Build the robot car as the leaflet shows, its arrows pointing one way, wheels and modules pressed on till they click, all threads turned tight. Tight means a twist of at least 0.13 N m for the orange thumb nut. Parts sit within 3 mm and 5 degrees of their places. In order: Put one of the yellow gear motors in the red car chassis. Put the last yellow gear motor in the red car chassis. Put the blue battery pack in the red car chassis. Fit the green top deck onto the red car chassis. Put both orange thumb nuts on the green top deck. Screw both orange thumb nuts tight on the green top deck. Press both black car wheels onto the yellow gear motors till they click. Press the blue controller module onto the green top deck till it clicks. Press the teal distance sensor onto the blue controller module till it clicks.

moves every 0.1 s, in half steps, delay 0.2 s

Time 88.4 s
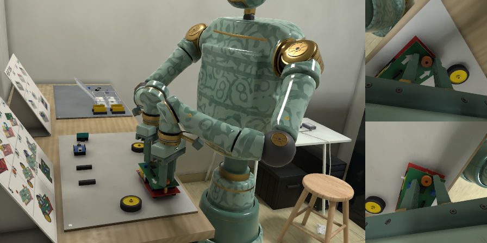C520 R489628499500600500533500594029e476590569 L503629469500600500467500406028e570584442

R502508499499380498500 L501500502501380502500
R503510501499396498481 L501500502501396502482
R501508502500478500500e510510503 L502498499500480500500
R500502500500568500500e499500503 L500498500502568499500e502508506
R500502500501612502500 L501498502502612499500
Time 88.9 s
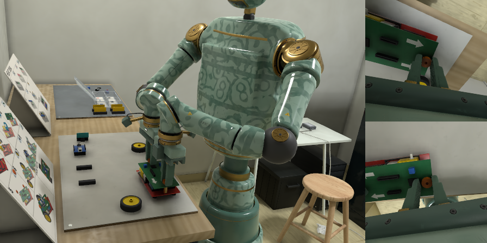C520 R489629499500600500454500589018e479593569 L503629469500600500546500411018e570581440

R500502500501622502500e490494502 L499498503500622500500
R503502501501624502500 L499498503500624500500e500514511
R502502499501624502500 L499500503500620500500
R502502499498624501500e493494503 L500500504500620500500
R500502500498624501500 L500498504500622500500
